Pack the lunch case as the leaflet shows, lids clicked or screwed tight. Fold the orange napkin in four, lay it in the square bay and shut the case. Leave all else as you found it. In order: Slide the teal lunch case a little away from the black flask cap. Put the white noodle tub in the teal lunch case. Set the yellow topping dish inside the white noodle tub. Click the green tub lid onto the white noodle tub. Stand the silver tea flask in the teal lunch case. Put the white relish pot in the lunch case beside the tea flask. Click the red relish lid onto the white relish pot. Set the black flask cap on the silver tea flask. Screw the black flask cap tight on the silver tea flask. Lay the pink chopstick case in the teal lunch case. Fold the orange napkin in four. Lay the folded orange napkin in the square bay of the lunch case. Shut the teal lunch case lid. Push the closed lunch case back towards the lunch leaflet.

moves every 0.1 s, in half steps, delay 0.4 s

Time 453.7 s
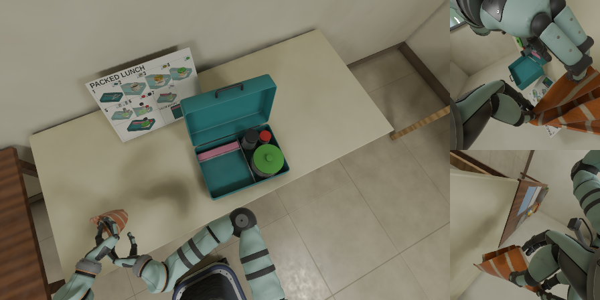C571 R418716241460534585410501457044t512511604i518568606m503568605e520692253 L412696254460535585410501457000t513470605i518459605m503458605e366703156

hold
L500496496
hold
hold
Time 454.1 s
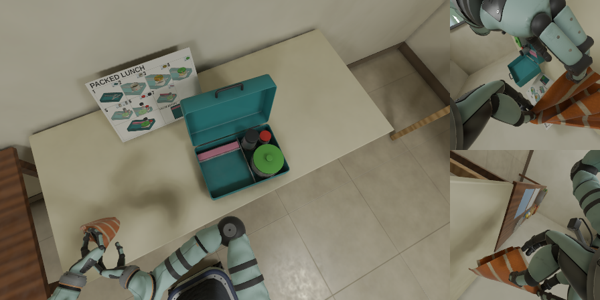C571 R412715235459534584410500456044t512511604i518568606m503568605e513692248 L405696248459535584410501456000t513470605i518459605m503458605e360703150

hold
hold
hold
hold
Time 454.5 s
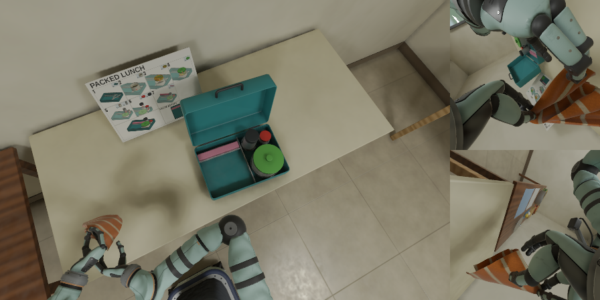C571 R412715235459534584410500456044t512511604i518568606m503568605e512692248 L405696249459535584410501456000t513470605i518459605m503458605e359703149

hold
hold
hold
hold
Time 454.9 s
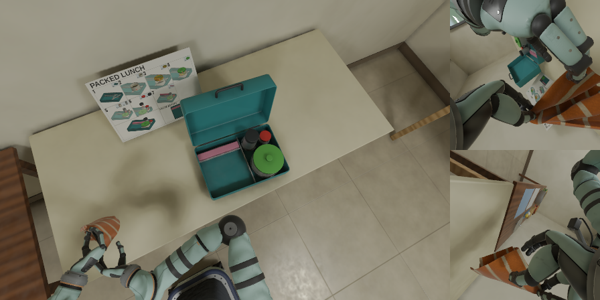C571 R412715236459534584410500456044t512511604i518568606m503568605e512692248 L406696249459535584410501456000t513470605i518459605m503458605e359703149

hold
hold
hold
hold
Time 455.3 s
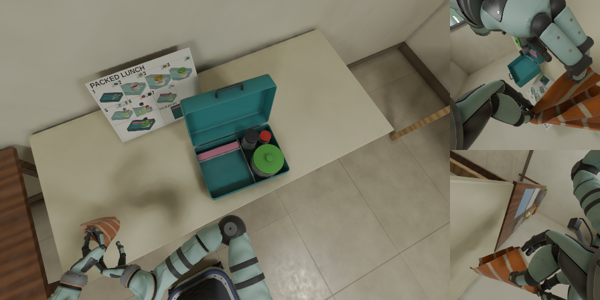C571 R412715235459534584410500456044t512511604i518568606m503568605e512692248 L405696249459535584410501456000t513470605i518459605m503458605e359703149

hold
hold
hold
hold
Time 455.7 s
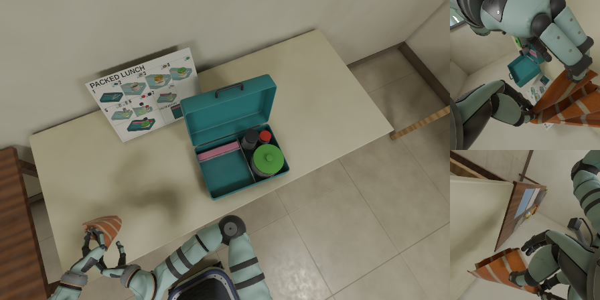C571 R412715235459534584410500456044t512511604i518568606m503568605e512692248 L405696249459535584410501456000t513470605i518459605m503458605e359703149

hold
hold
hold
hold
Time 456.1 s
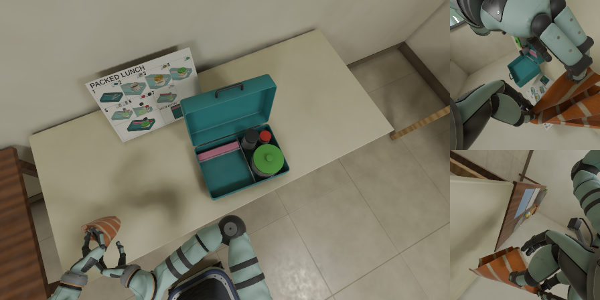C571 R412715235459534584410500456044t512511604i518568606m503568605e512692248 L405696249459535584410501456000t513470605i518459605m503458605e359703149

hold
hold
hold
hold
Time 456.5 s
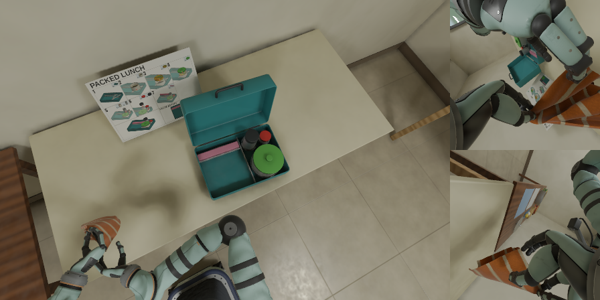C571 R412715235459534584410500456044t512511604i518568606m503568605e512692248 L405696249459535584410501456000t513470605i518459605m503458605e359703149

hold
hold
hold
hold
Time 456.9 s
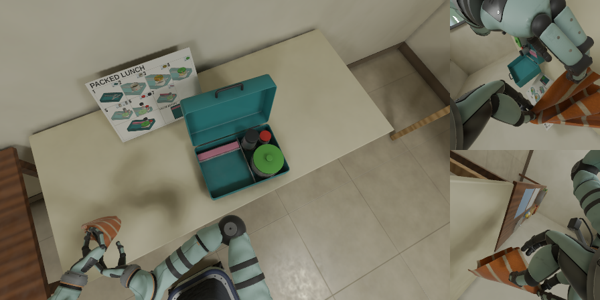C571 R412715235459534584410500456044t512511604i518568606m503568605e512692248 L405696249459535584410501456000t513470605i518459605m503458605e359703149

hold
hold
hold
hold
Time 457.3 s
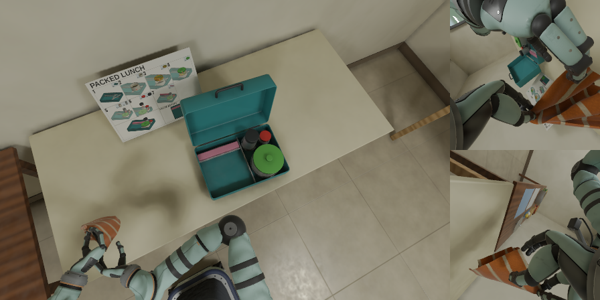C571 R412715235459534584410500456044t512511604i518568606m503568605e512692248 L405696249459535584410501456000t513470605i518459605m503458605e359703149

R517498499491506504500 L507494497497494493500
R531498502481510506500 L512490497494486485500
R540498507475512508500 L514486498494484481500
R544498506472514510500 L517486499493482479500
R545498505472516510500 L514486498493482479500
R544498506472516510500 L514486498492482480500
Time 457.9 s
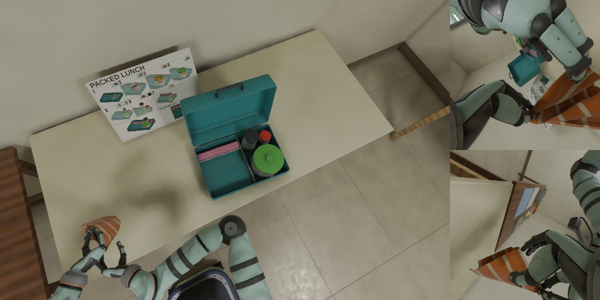C571 R414716235460538584409496459044t512511604i518568606m503568605e515694249 L406695248457538582412504453000t513470605i518459605m503458605e360703151

R544500506472516510500 L514486498492482480500
R544500508472516510500e540512503 L514488498493482479500
R544498508472516510500e542508502 L514488496493482479500
R542498506472514510500e541510500 L512486497492482480500
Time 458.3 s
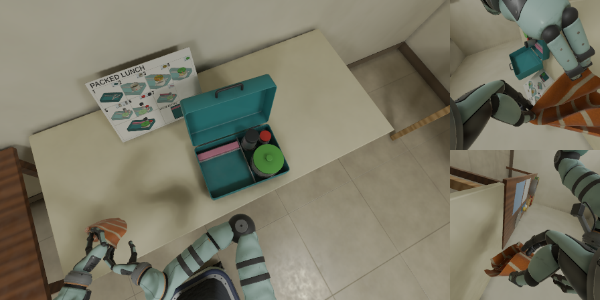C571 R423716237465551579406484469044t512511604i518568606m503568605e521698250 L408694248454548575419513442000t513470605i518459605m503458605e362703156

R536496509472514510500e539508499 L513486499492482480500
R531494511471516508500e532506498 L513488499493480479500
R525492513471516508500e527502497 L512486497493480479500
R521490515472516510500e527500497 L512486497493482479500
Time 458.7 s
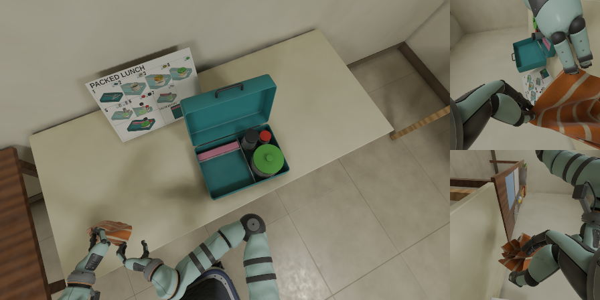C571 R432717238470565569405471485044t512511604i518568606m503568605e530701250 L411692248453560565431522431000t513470605i518459605m503458605e365702162

R518488516472516510500 L512488497493482479500
R518488516472514510500 L512488497493482477500
R518488516473514509500 L512488497492482480500
R518488518473516509500 L512486497492482480500
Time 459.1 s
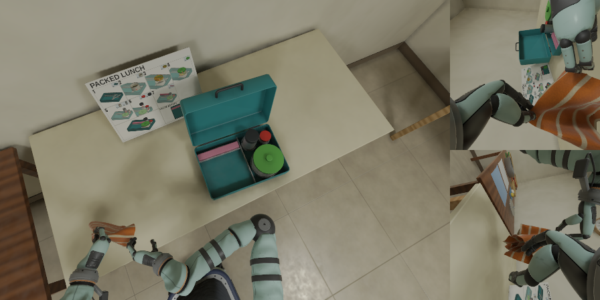C571 R439717241472578556407464504044t512511604i518568606m503568605e538702250 L413690248455571554447528420000t513470605i518459605m503458605e368699168

R518490518472516510500 L512486497493482479500
R518490516472514510500 L512488497493482479500
R518488516472514510500 L511488495493482479500
R518488516472516510500 L509488496493482477500
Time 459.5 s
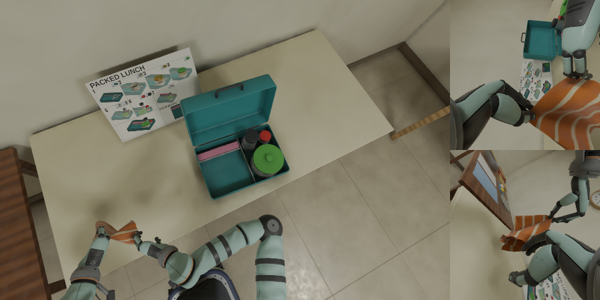C571 R444715245471587539412460526044t512511604i518568606m503568605e545701249 L416688247462582543465530411000t513470605i518459605m503458605e372695174

R518490516472516510500 L509488496491484478500
R518490516471514508500 L510486498492484480500
R518490516471514508500 L510488498493482479500
R518490516472516510500 L509488496493482479500
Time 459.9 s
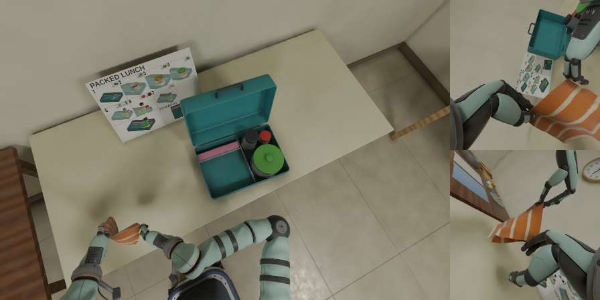C571 R447714248468592524418461542044t512511604i518568606m503568605e550701249 L419686247470589534481530406000t513470605i518459605m503458605e373691176

R518490516472516510500 L509488496493482479500
R518490516472514510500 L509488496493482479500
R520490518472514510500 L507490495495486483500
R520490516473516509500 L505492496495488487500
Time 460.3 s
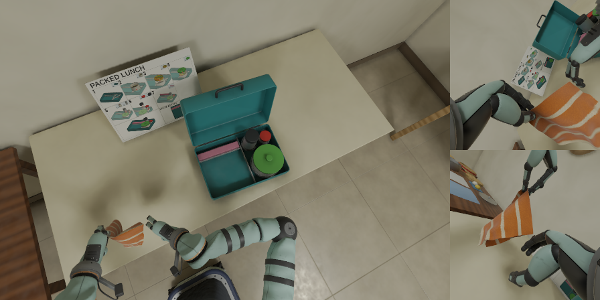C571 R451712252463593505428468562044t512511604i518568606m503568605e556699247 L421685246483596524501525403000t513470605i518459605m503458605e375685179

R518490516473516509500 L503494497497494493500
R518490516472514510500
R517492515472514510500
R517492515473514509500
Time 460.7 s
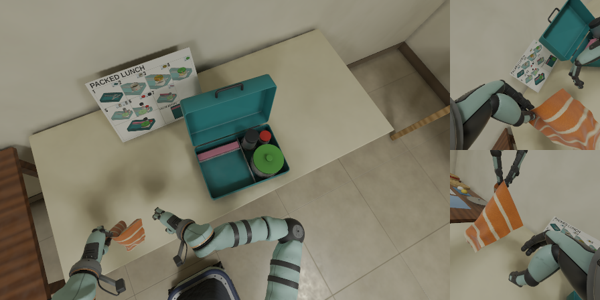C571 R455710256457590490437477574044t512511604i518568606m503568605e560698246 L423683246494598519515519403000t513470605i518459605m503458605e375681179

R513494510479512507500
R509494505484508504500
R505496502492504501500
R502496499496502502500
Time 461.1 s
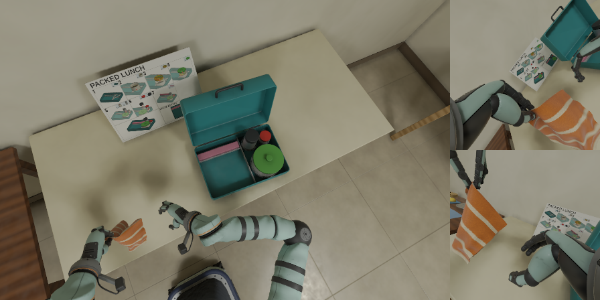C571 R459709259448582477447491584044t512511604i518568606m503568605e565697244 L424683246496598517518517403000t513470605i518459605m503458605e376680179

R499496498
R502496499
hold
hold
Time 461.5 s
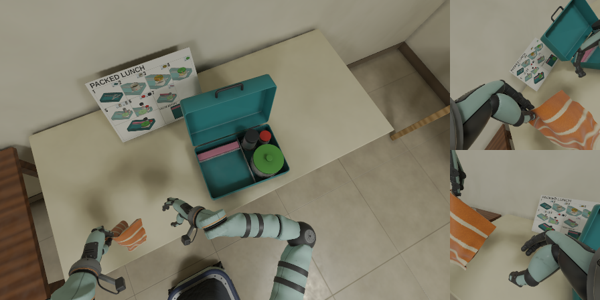C571 R461708261444577470453500588044t512511604i518568606m503568605e567697243 L424683246496598517518517403000t513470605i518459605m503458605e376680179

hold
hold
R498498496
R497498497 L498496494
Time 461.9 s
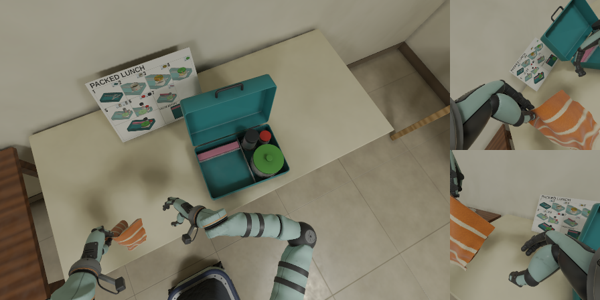C571 R461708261443576470453500588044t512511604i518568606m503568605e568697243 L424683246496598517518517403000t513470605i518459605m503458605e376680179

hold
R498496496
hold
hold
hold
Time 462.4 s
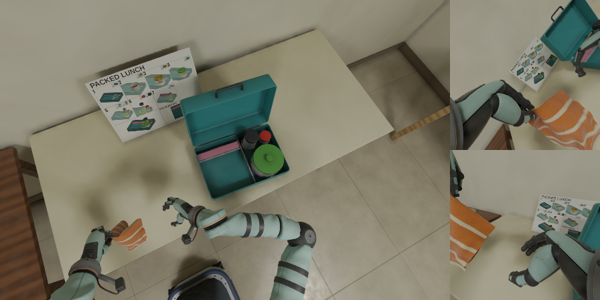C571 R461708261443576470453500588044t512511604i518568606m503568605e568697243 L423683246496598517518517403000t513470605i518459605m503458605e375680179

hold
hold
hold
hold
